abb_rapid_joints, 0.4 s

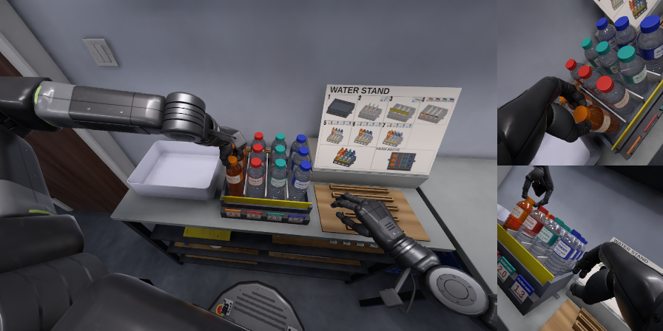R joints 56 76 -90 135 -56 -23 118, 386 -133 151, 52 48 -71, 52 48 71, 16, tips 15 31 124, 24 62 126, 6 62 126, -10 40 66, -21 39 60. L joints 125 59 -116 133 68 -64 70, 410 190 224, 0 0 -100, -98 18 0, 26, tips 15 -25 124, 24 -66 125, 7 -67 126, -9 -42 57, -22 -41 51. Torso joints 278. Base. Head 19 45. Camera 93 26 587, 63 23 -74, 32 -95 -2
T_ROB_R: MoveAbsJ [55.9,76.3,-89.8,135.3,-55.7,-23.1,118.1], vmax, fine, tool0;
T_ROB_R: g_MoveTo 15.6;
T_ROB_R: Set_thumb [15.0,31.4,124.4];
T_ROB_R: Set_index [23.7,61.9,125.9];
T_ROB_R: Set_middle [6.2,62.1,125.7];
T_ROB_R: Set_ring [-9.8,40.3,66.2];
T_ROB_R: Set_little [-20.9,39.5,59.6];
T_ROB_L: MoveAbsJ [124.5,59.4,-116.4,133.1,67.6,-64.0,69.9], vmax, fine, tool0;
T_ROB_L: g_MoveTo 26.2;
T_ROB_L: Set_thumb [15.3,-25.4,124.3];
T_ROB_L: Set_index [23.7,-65.6,125.2];
T_ROB_L: Set_middle [6.7,-67.5,125.8];
T_ROB_L: Set_ring [-9.3,-41.8,56.6];
T_ROB_L: Set_little [-22.1,-40.8,51.5];
Set_torso [278.3];
Set_base [0.0,0.0,0.0];
Set_head [18.7,44.9];

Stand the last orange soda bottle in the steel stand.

T_ROB_R: g_MoveTo 15.7;
T_ROB_R: Set_thumb [15.0,31.0,124.2];
T_ROB_R: Set_index [23.7,62.0,125.9];
T_ROB_R: Set_middle [6.2,62.0,125.8];
T_ROB_R: Set_ring [-9.8,39.7,66.1];
T_ROB_R: Set_little [-20.6,39.5,59.6];
T_ROB_L: MoveAbsJ [124.5,59.5,-116.4,133.2,67.7,-64.1,69.8], vmax, fine, tool0;
T_ROB_L: g_MoveTo 35.2;
T_ROB_L: Set_thumb [15.3,-21.3,124.3];
T_ROB_L: Set_index [23.9,-72.2,125.3];
T_ROB_L: Set_middle [6.6,-71.8,125.8];
T_ROB_L: Set_ring [-10.3,-41.3,59.8];
T_ROB_L: Set_little [-21.1,-39.7,55.2];
